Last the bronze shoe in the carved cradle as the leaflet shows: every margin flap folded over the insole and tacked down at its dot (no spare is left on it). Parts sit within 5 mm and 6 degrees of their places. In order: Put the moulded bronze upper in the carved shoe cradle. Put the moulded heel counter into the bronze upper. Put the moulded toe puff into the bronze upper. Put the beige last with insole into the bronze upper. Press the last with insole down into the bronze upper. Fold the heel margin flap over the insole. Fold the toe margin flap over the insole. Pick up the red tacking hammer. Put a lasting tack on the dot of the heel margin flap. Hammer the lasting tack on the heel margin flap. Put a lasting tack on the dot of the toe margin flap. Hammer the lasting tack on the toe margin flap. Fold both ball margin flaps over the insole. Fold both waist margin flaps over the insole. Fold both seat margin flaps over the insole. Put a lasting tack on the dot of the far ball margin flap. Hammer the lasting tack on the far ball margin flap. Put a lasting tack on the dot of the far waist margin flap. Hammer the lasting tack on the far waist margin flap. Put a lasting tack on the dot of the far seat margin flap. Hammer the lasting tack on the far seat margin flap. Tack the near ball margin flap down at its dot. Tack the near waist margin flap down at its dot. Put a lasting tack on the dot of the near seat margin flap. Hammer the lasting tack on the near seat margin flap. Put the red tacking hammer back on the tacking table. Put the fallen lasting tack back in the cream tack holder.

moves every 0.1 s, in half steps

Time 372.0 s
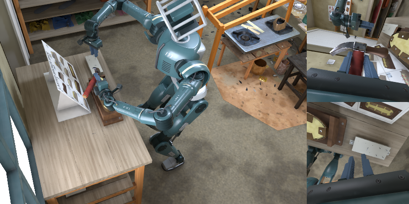C550 R429828613500600500420500560020e464772677 L441806544453504588500600495030e530785461

R486576586
R487576588
R486574586
R489564573
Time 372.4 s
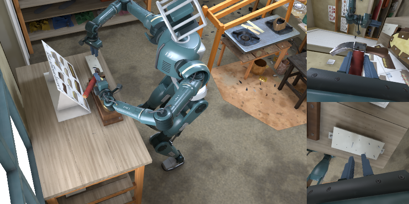C550 R426845632501600500420500560020e472780688 L441806544453504588500600495030e530785461

R491546555
R495528533
hold
R500502502
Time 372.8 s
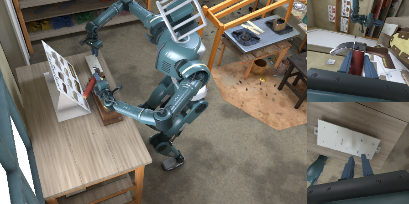C550 R425850638500600500420500560020e476782691 L441806544453504588500600495030e530785461

hold
hold
L497450514505510514500
L496410524511516525500
L498430518508512517500
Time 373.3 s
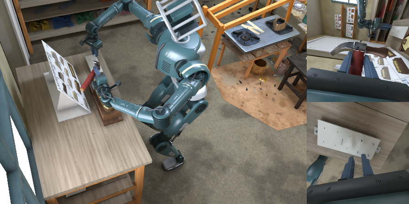C550 R425850638500600500420500560020e476782691 L440795548460495592488599500030e527784463

L500502504500504504500
L499646490479500492500
L501734486466498485500
L502544498496500496500
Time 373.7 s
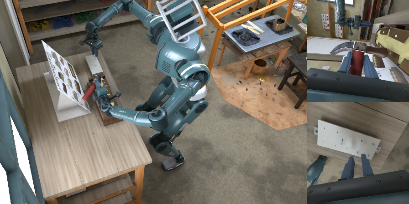C550 R425850638500600500420500560020e476782691 L440822546460508591493599488031e525791465

L499314510527500509500
L498336500520500500500
L496480484502502482500
L492532481498500484500
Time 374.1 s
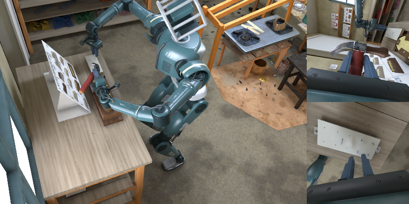C550 R425850638500600500420500560020e476782691 L439801545461502592499600497030e527782463

L497514494499500494500
hold
hold
hold
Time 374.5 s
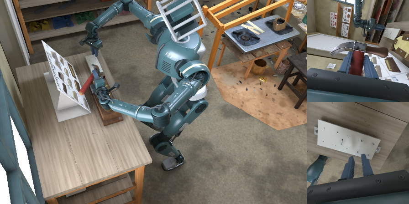C550 R425850638500600500420500560020e476782691 L439801545461503592500600497030e526782464

hold
L503482510504500518500
L504468520507498531500
L503476514506498521500
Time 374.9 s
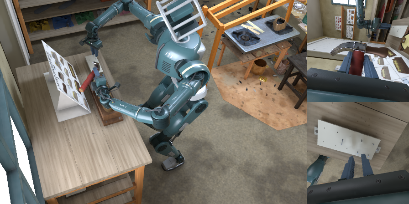C550 R425850638500600500420500560020e476782691 L439797547460494592486599500030e527786463

L502516504499500506500
L501648492479500492500
L503734486466500483500
L502544496496500496500
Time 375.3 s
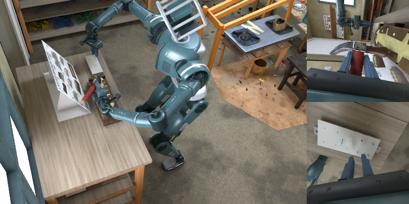C550 R425850638500600500420500560020e476782691 L440823546461506592490599489031e525794465

L501326510523500510500
L499324512521502512500
L504470504504500504500
L499656488481498490500
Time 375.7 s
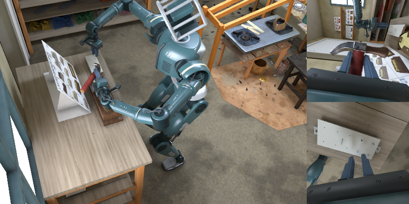C550 R425850638500600500420500560020e476782691 L440806547460498592486599496030e527788464

L500738484466500485500
L502542498496502498500
L505342512521500508500e511444485
L499326514523500510500e509444487
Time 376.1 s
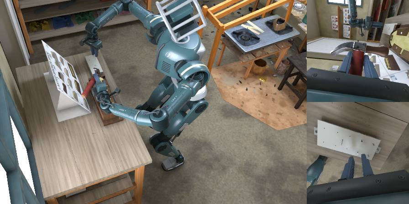C550 R425850638500600500420500560020e476783691 L440804547460496592486599498030e526790464

L504452504508502501500
L501642488485500489500
L500736482468500485500
L502542498496500498500
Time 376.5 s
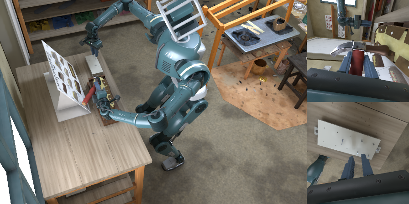C550 R425849638500600500420500560020e475782691 L439825545461504592490599492031e524795466

R500500500498500500496 L505344512521500506500
R500510500498500502500 L497324508529502507500
R502516502499500506500 L500450496518502500500
R500528500499500506500 L496642482491500489500
